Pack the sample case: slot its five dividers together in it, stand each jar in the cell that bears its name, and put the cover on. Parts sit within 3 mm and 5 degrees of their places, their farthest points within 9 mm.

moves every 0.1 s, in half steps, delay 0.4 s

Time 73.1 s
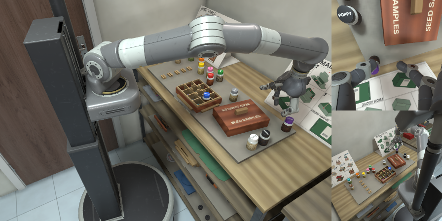C541 R624663437497599511481489597043t500466675i530622660m500532678r470622659e530574413

hold
R500498500
hold
R500504500
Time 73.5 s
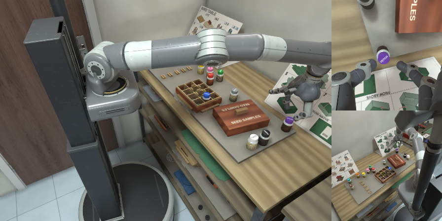C541 R630664434497599511478489597043t500466675i530622660m500532678r470622659e534582419

R502514501
R502524501
R500534500
R500536500t500504500i500503497m500496500r500503498
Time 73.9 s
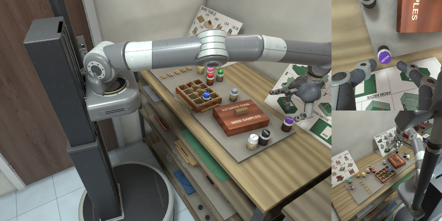C541 R630664433498599510477489597043t500466675i530622660m500532678r470622659e534582419

R501530498
R500520500m500496500
Rt500504500m500496500
Rt500504500m500496500
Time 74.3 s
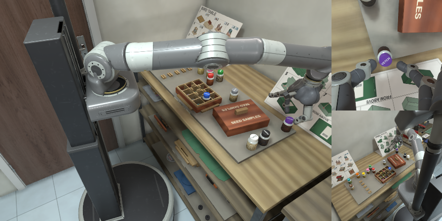C541 R630670434497599510477489597043t500466675i530622660m500532678r470622659e535586419

Rm500496500
R500500500t500504500m500496500
Rt500499500m500496500
Rt500502500i500503497m500495499r500499501
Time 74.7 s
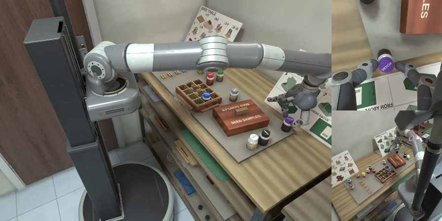C541 R630674433498599510477489597031t500471675i530621660m500526678r470624657e535587419

R500494500t500507498i500499500m500489496r500494505
R500480500t500512497i500496503m500484494r500493506
R500458500t500511496i500494505r500492506
R498428499t500512496i500495504m500484494r500492506
R491412505500502500500i500496502r500492506e486450492
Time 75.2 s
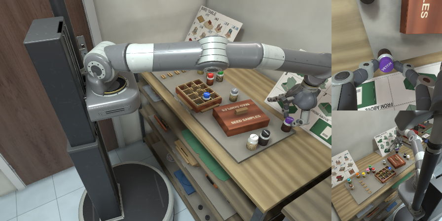C541 R630673433498599510477489597027t500473676i530617663m500523678r470621660e535587419

R470420516500504500500i500497502r500492505e475430471
R453440527500506500500i500498501r500492505
R439468536500510500500i500494503r500492505
R428490542502510501500i500495503r500492505
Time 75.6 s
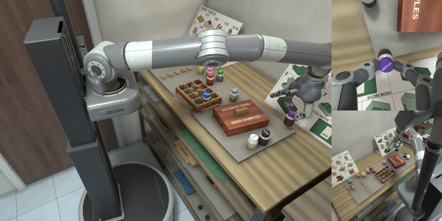C541 R629657435498599510478489597026t500474675i530609669m500523677r470612667e533579418

R420500546501510503500i500494503r500492504
R414500550501512503500i500494503r500493504
R412500554502512501500r500494503
R412498556502512501500i500495502e459450484
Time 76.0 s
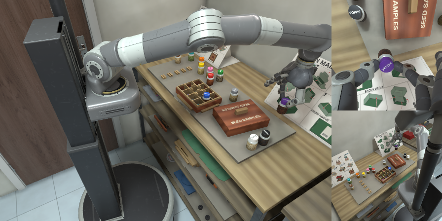C541 R617652441499599510484490598026t500474675i530605672m500523677r470603672e524561409

R410498553501512503500e461454489
R411500551501512503500i500496502e462454498
R410500553501512503500e464456505
R410500553501512503500e464458510
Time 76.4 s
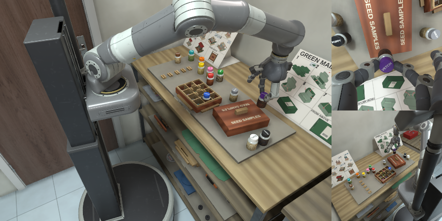C541 R597652453500599510494490599026t500474675i530599675m500523677r470596676e514548405

R413498552502512501500e464458514
R414500550500512500500e466460517
R410500553499512502500
R412500554501512503500
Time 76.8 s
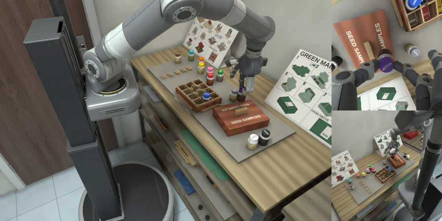C541 R575652466501599511504489599026t500474675i530595676m500523677r470595676e506538406

R412498554502512501500
R411498551500512500500
R411498551501512503500
R413500552501512503500
